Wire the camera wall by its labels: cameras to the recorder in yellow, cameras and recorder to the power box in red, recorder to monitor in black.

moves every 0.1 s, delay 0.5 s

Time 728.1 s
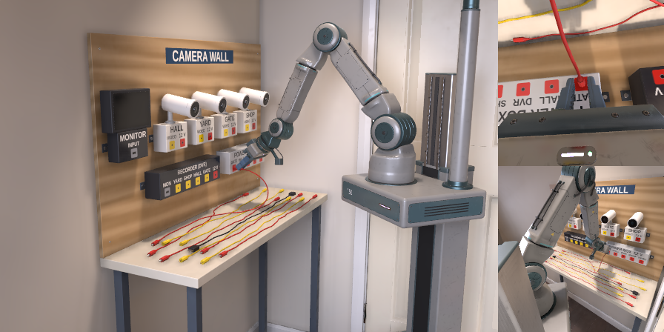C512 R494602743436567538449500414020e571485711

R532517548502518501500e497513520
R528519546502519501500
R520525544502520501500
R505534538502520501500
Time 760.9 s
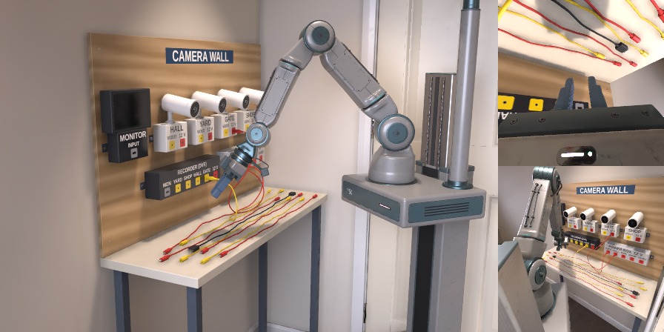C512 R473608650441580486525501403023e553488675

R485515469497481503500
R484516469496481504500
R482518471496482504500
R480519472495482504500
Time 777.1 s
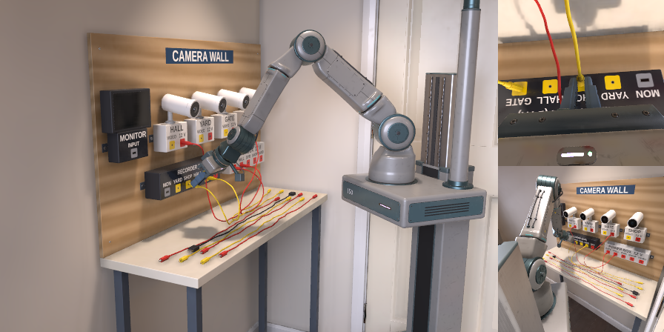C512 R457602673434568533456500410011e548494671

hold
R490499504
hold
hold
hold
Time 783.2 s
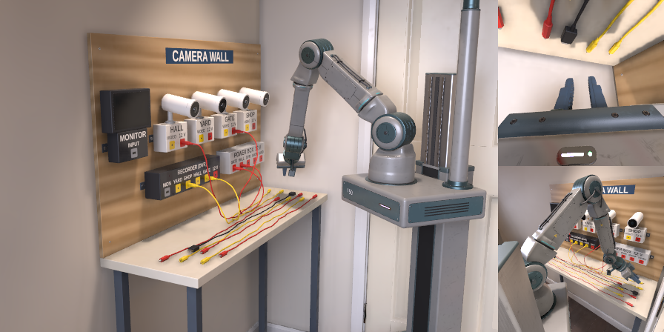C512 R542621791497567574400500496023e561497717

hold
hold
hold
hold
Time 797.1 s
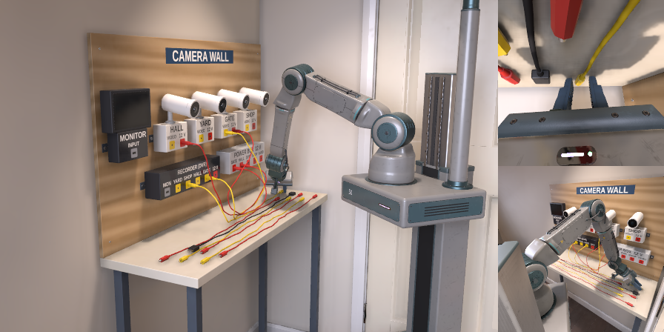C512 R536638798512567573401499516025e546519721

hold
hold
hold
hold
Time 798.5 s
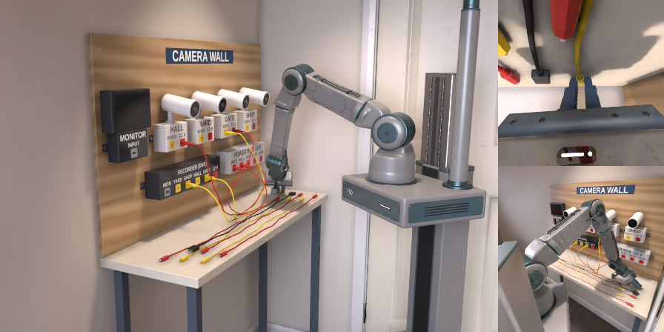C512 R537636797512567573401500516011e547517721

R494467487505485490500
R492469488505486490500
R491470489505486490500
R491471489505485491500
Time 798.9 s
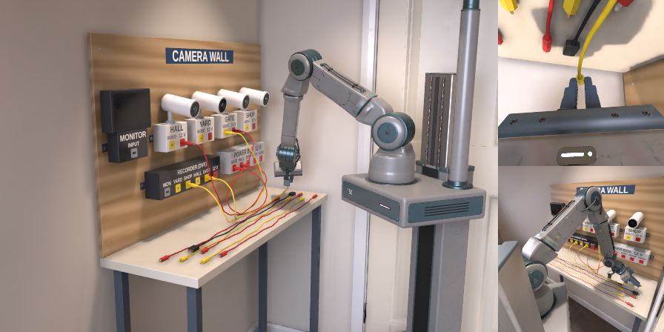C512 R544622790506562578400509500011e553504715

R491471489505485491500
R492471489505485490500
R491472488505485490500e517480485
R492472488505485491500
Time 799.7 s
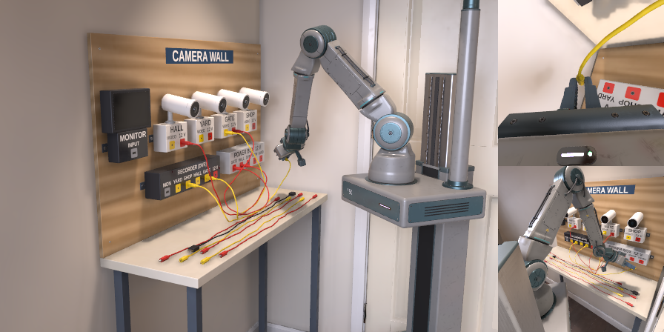C512 R538596779485551585417540462011e562486698

R483473489505485491500
R479473489505485491500
R472475491505485490500
R467479493504486491500
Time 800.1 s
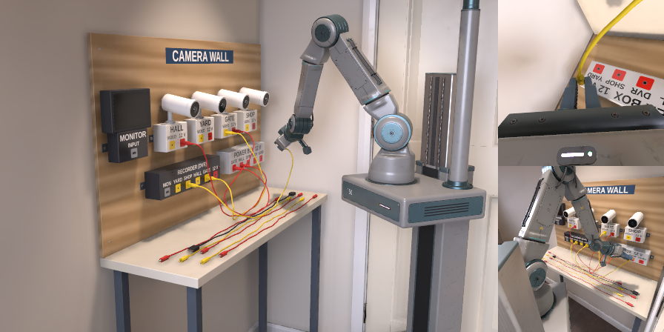C512 R534584774474548584433554448011e571478691

R466485497503489493500
R469490499503492495500
R481495499
hold
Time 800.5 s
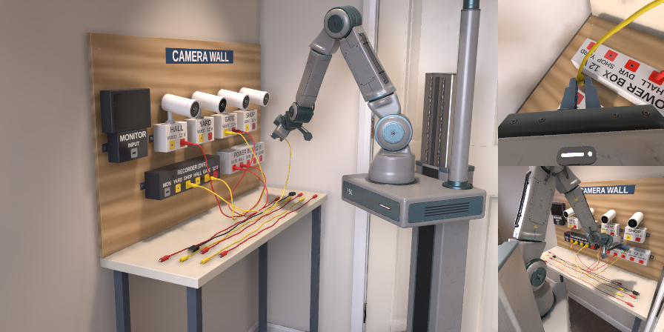C512 R525573770462546580455566440011e579473685

R500499500
hold
hold
hold
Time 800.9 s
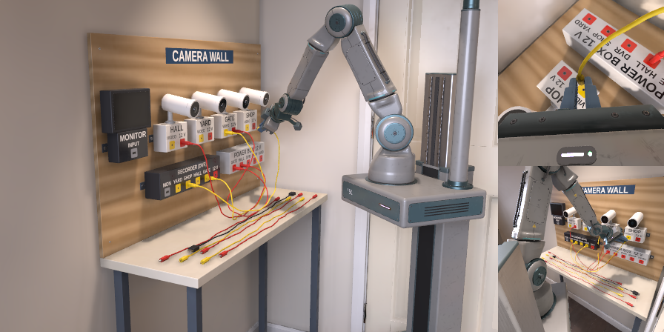C512 R512568769456546577468572438011e577473683

R494499503
R488499505
R486499505
R488500505
R491500505
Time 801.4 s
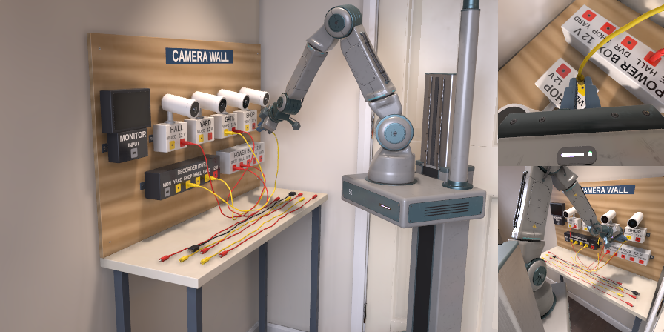C512 R512568769456546577468572438011e577473683

R493500504
R493499504e496503504
R492500504e495503504
R490499505e494504503
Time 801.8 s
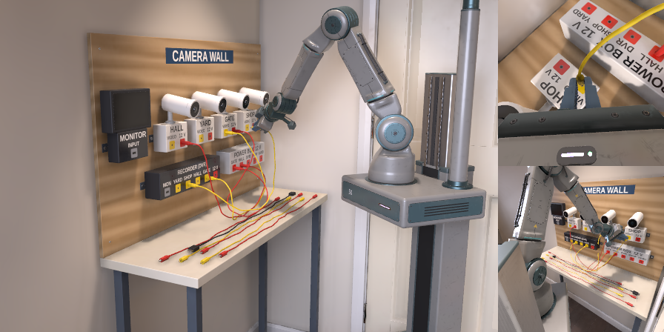C512 R507567771456546577468572438011e574475683

R488499505
R489499505
hold
hold
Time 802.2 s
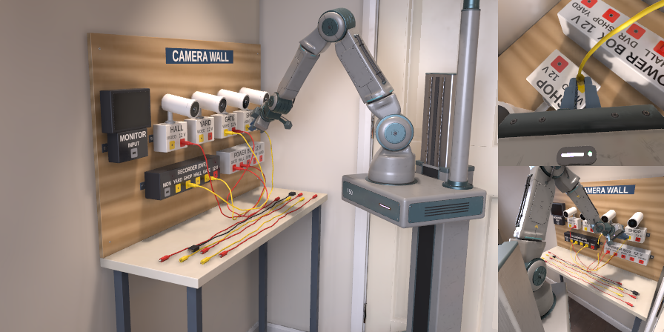C512 R504567772456546577468572438011e572476684

R497499502
R501499500
hold
hold
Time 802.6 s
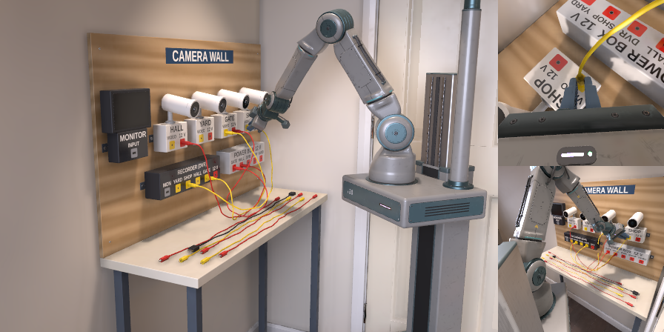C512 R503567773457547577468571438011e570477684

R501499499501500500523
hold
R501500499
hold
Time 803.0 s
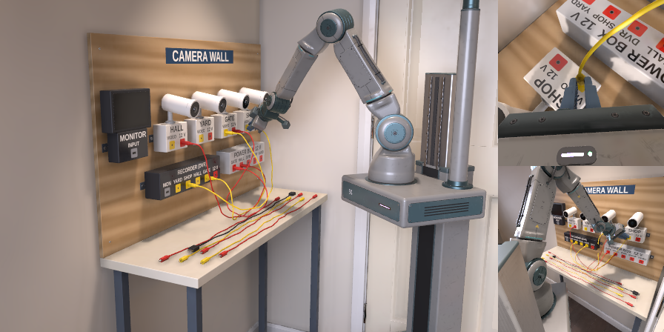C512 R503567773456546577468572438011e571476684

hold
hold
R515497489
R532494478499501501500
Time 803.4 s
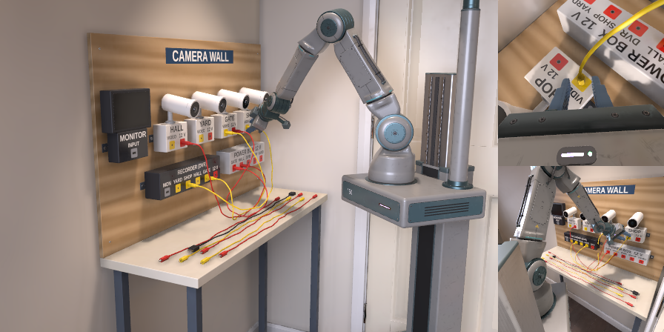C512 R503567773456546577468572439034e571476684

R546497476498507505500
R552505482497512508500
R551510488495515509500
R551511491495516509500
R548512495495517509500
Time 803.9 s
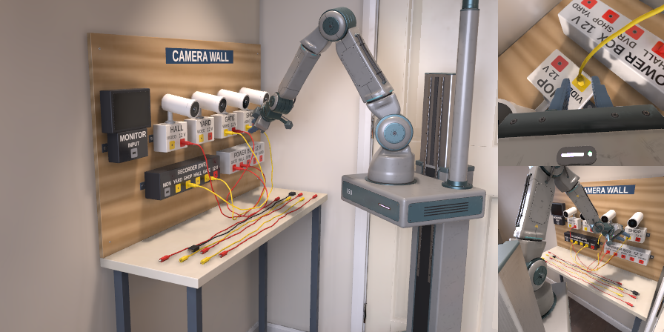C512 R510566768456546577467572438034e577473682

R543514499494518507500
R538516505493518506500
R535518511494518507500
R531522519496517509500
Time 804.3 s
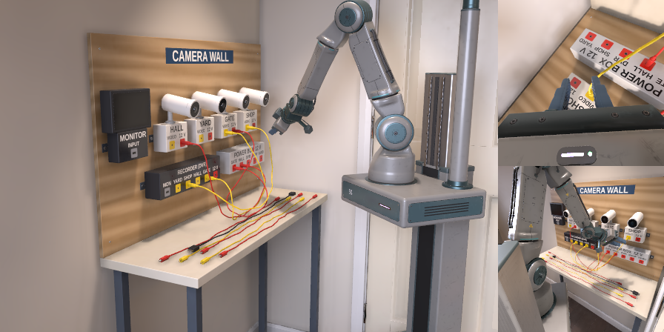C512 R532569762466546582446562443034e586469680

R526526525497515511500
R521529526497514512500e474517529
R518533524497515512500
R514537519496515512500
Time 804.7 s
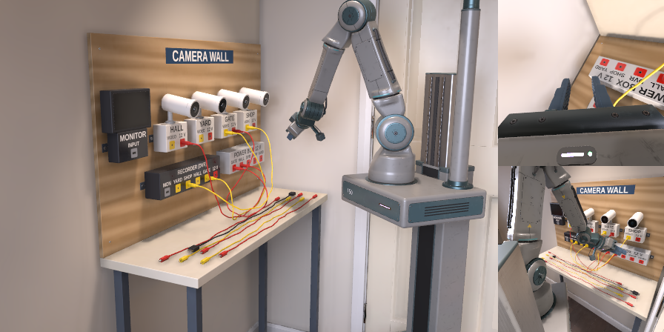C512 R549576764483551585427551455034e586469681

R509540514496515511500
R506542509496516511500
R503544504495516511500
R499546502495515510500
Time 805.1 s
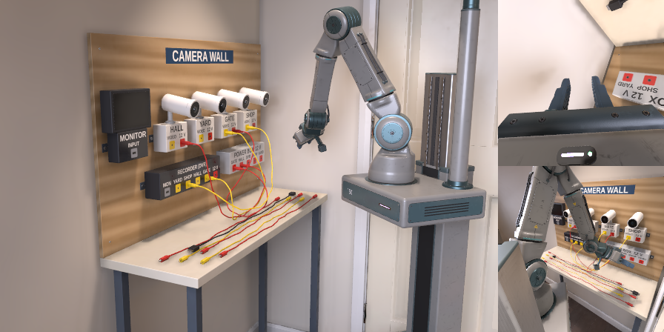C512 R559588774494552585411535472034e574476693

R494547503495515510500e477534523
R484545508495516510500e479534520
R475540513495515509500e479532514
R469528514496511507500e482526507
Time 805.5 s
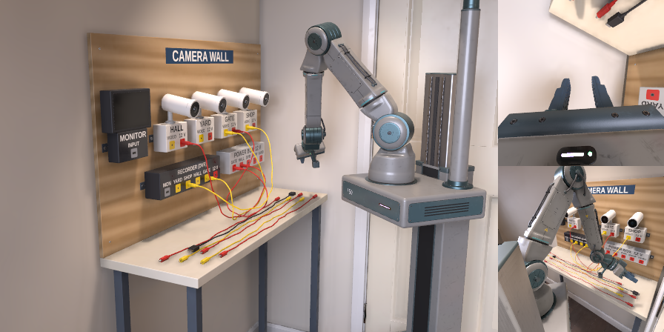C512 R562606779504558582402518492034e561489704

R469516514498507505500
R481507509
R493502503499501501500
hold
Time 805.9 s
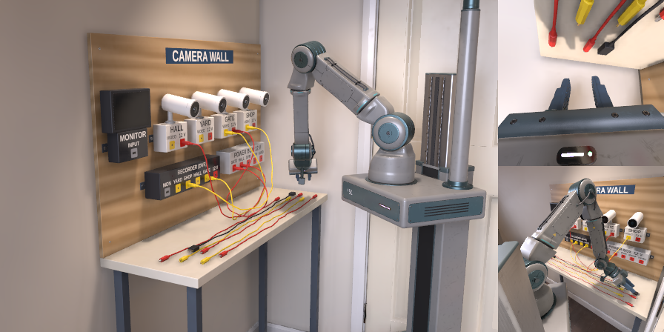C512 R555626782514565575401504515034e551504712

hold
R502508505
R502517509
R502520508
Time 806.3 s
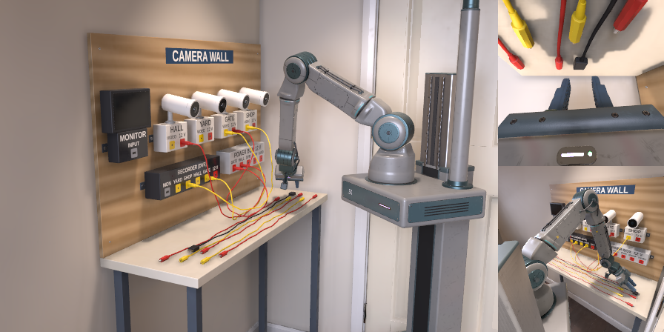C512 R547630786516567573402500521034e547509713

R501516503
R500509500
hold
hold
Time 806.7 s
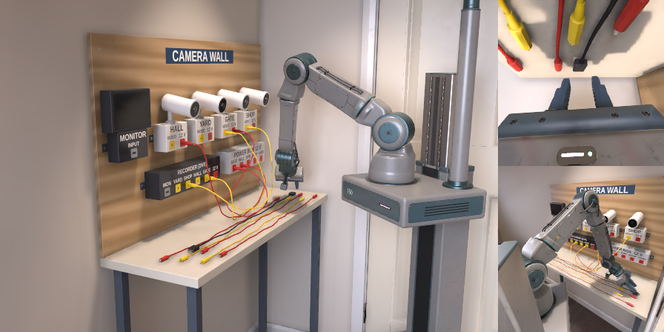C512 R547634788516567572402500521034e547512715

R500499500500501500466
hold
R500500500
hold
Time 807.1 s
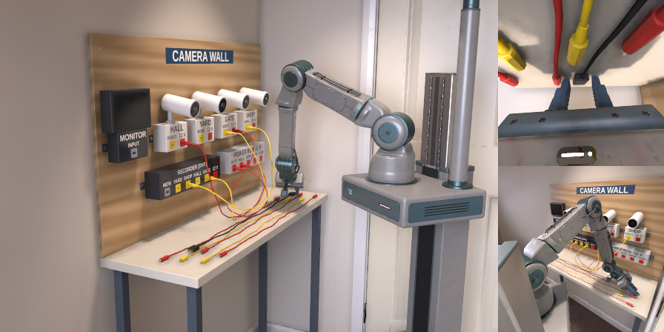C512 R547638789516567572402500521034e545516717

hold
hold
R510485493
R519471486
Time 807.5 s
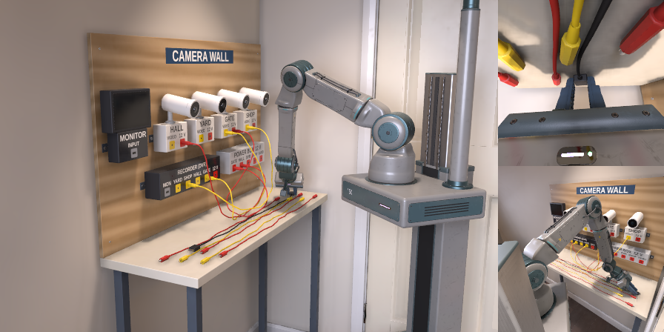C512 R547638789516567572403500522020e545516716

R524461480
R524458479e524458483
R517453482501500499500e528455479
R510448487501499499500e529457473
R505445490503497499500e531459469
R504444490506494499500e534462470
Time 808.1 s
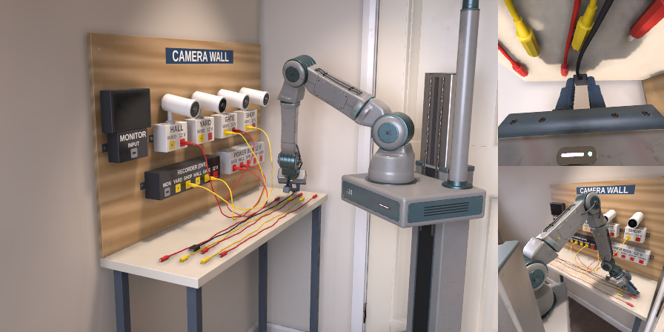C512 R553630785516567572402500522020e550505713

R503444489507493498500e538465470
R500445487507493498500
R495451479508492499500
R489458469508492499500
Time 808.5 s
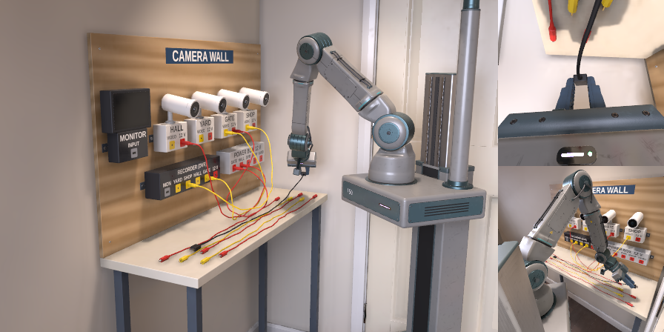C512 R559609778515566573402500520020e563487702

R482470460506492499500
R477482455505493499500
R475492452505493499500
R473497451504493499500
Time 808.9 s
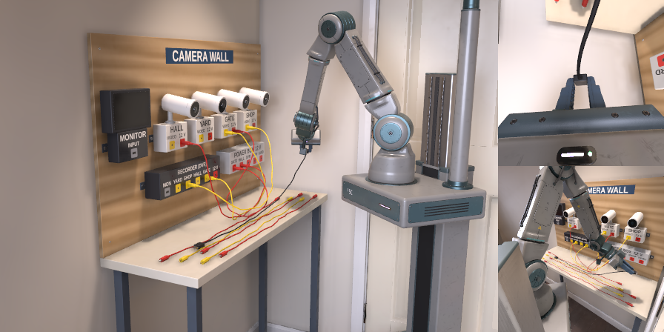C512 R559585772508558581400500510020e580472689

R473499451502492499500
R472500451501491499500
R472501451501489500500
R471501450500488501500
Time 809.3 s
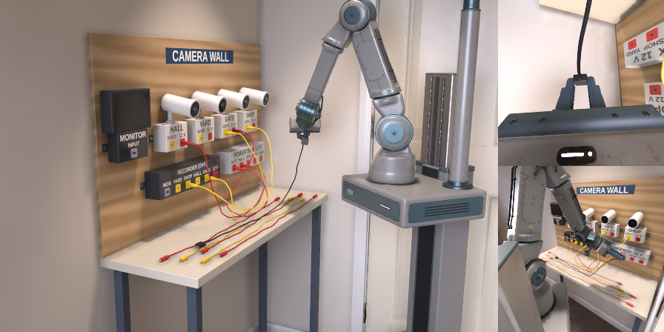C512 R551574755499551586400501498020e588468679

R471500450499488501500
R471500450499487501500
R471501450499487501500
R472501450499487501500
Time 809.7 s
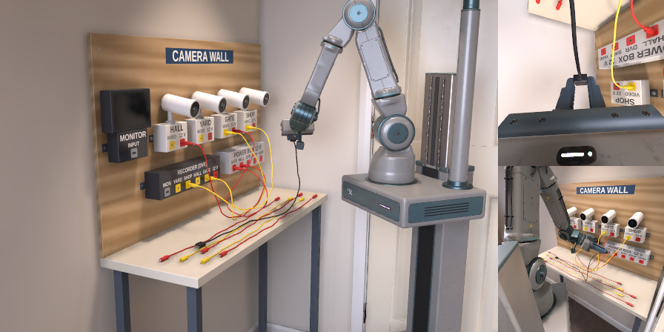C512 R540573733488548587401503485020e587468672

R472500449498488500500
R472500449498489499500
R472501449498489499500
R472501449498489499500
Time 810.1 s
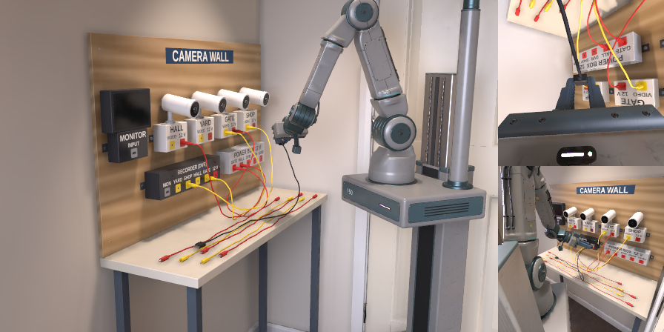C512 R527574711472548583406501467020e586469666

R473501449497489498500
R473501450497489498500e488506492
R473504450497489498500
R473507450497490498500
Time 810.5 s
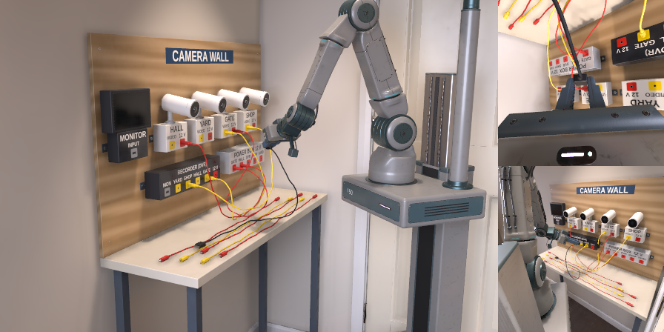C512 R515574689458550576413500451020e583470660

R474515450497490498500
R476523453497489498500
R478533459497489498500
R480539464497490497500
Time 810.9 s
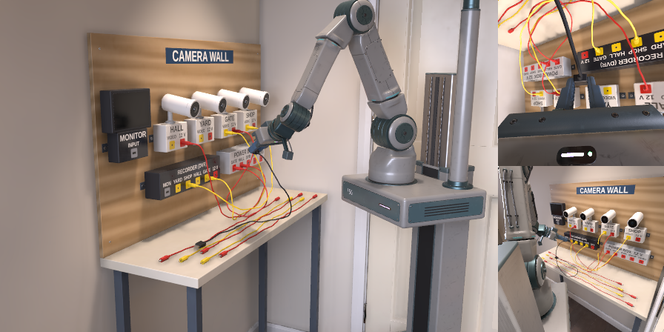C512 R504574667448554566422500438020e578473656

R476541471498491497500
R469540480498491497500
R459531493497491497500
R451520505497491497500
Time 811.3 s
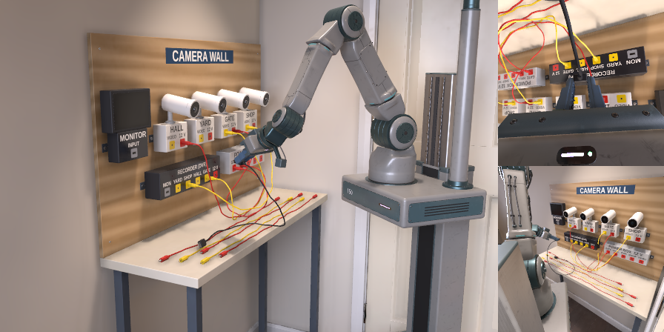C512 R493582646440558556432500427020e568481648

R448510515498492498500
R449504520498492498500
R455500520498494498500
R463499518499496499500
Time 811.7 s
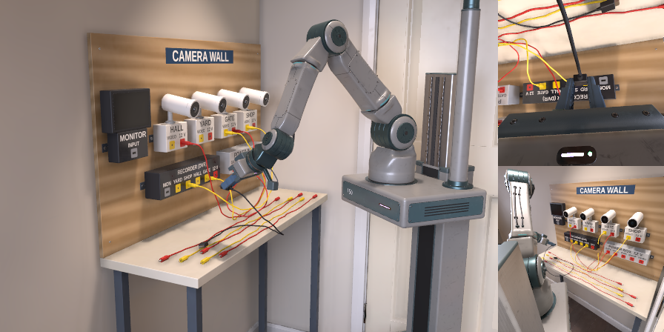C512 R481599635437563546442501418020e555493643

R478499510
R493499504500499500500
R500498501
hold
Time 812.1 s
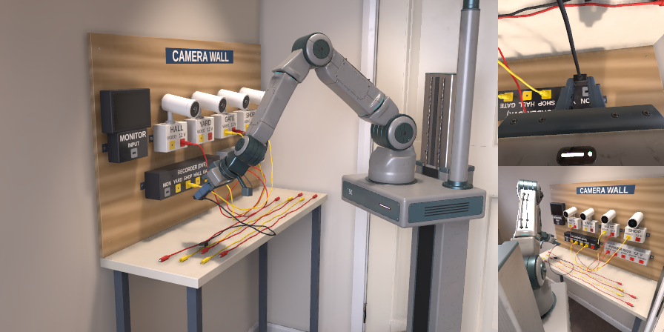C512 R459603640434566536452500412020e547499650

hold
hold
R493497502
R486496504500501500500
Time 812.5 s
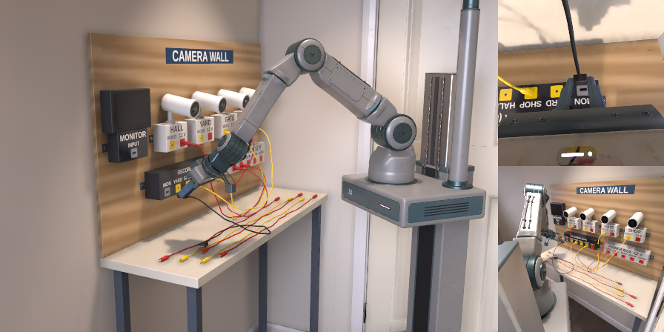C512 R452603644434567534455500411020e545500652

R486498506
R489499505500501500500
R491499505
R492500504
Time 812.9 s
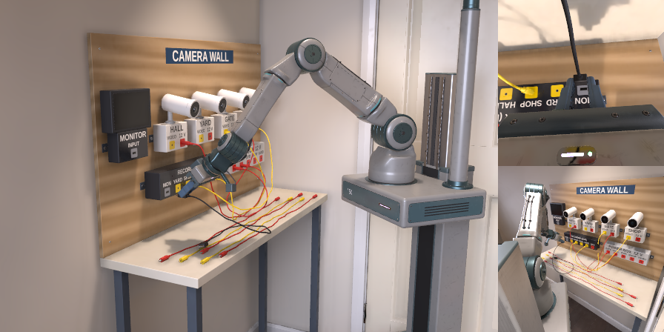C512 R451603644434567534455500411020e544501652

R492500504
R492500505
R491499505
R488499507
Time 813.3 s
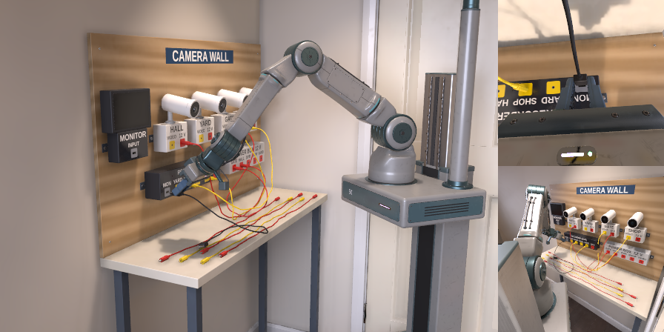C512 R446601646434567535453500412020e542503653

R489499505
R490499506
hold
hold
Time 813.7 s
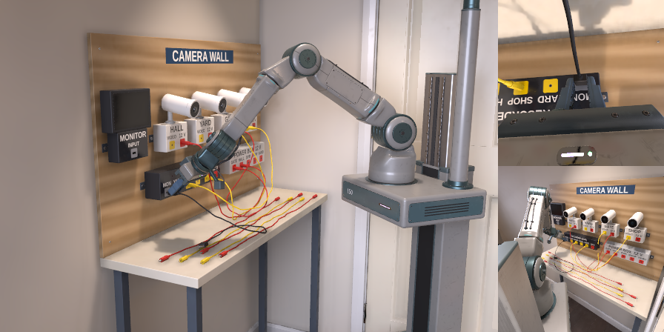C512 R443601647435567535453500412020e541504654

R501500500
R511501495
R519502491
R526502487500500499500
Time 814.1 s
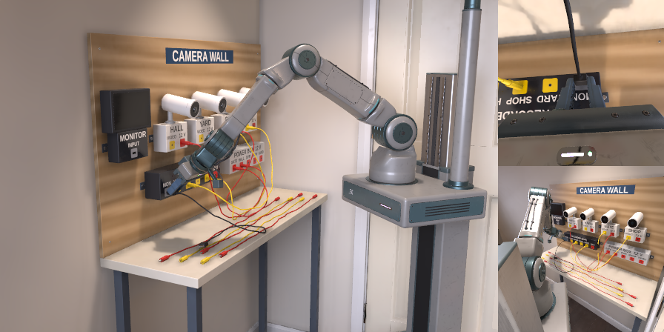C512 R443601648436568534453500412020e541505655

R515501491
R504501496
hold
hold
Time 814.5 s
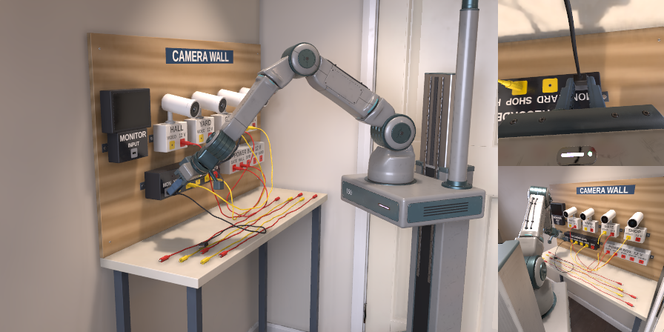C512 R446602647434566535453500412020e542503653

hold
R500500502
R499500502
R495498503
